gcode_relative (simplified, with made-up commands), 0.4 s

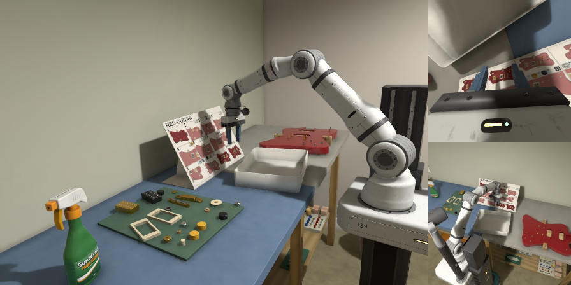R -10 -637 146, 0 0 -100, 98 -18 0, 47. Base. Camera 1068 111 501, -75 -60 -26, -61 79 -5

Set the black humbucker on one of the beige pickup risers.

M100 (base) 102.9 1.6 1.4
